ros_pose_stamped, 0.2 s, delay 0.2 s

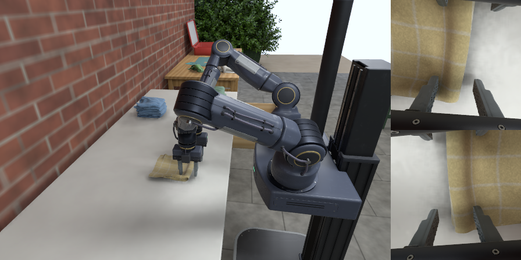R 436 -55 827, 2 2 -100, 100 3 2, 50. L 440 55 826, 1 -2 -100, -100 -3 -1, 50. Base. Camera 231 878 1457, 18 -87 -46, -98 -19 -3
right_pose: {position: {x: 0.4360, y: -0.0547, z: 0.8269}, orientation: {x: -0.697, y: -0.717, z: -0.011, w: 0.000}}
right_gripper: {position: 0.0499}
left_pose: {position: {x: 0.4399, y: 0.0555, z: 0.8259}, orientation: {x: 0.716, y: -0.698, z: 0.010, w: 0.001}}
left_gripper: {position: 0.0503}
base: {forward: 0.0000, left: 0.0000, turn_left: 0.000}

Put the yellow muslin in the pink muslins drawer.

right_pose: {position: {x: 0.4356, y: -0.0546, z: 0.8224}, orientation: {x: -0.697, y: -0.717, z: -0.011, w: 0.000}}
left_pose: {position: {x: 0.4398, y: 0.0551, z: 0.8222}, orientation: {x: 0.716, y: -0.698, z: 0.011, w: 0.000}}
base: {forward: 0.0002, left: 0.0000, turn_left: 0.000}
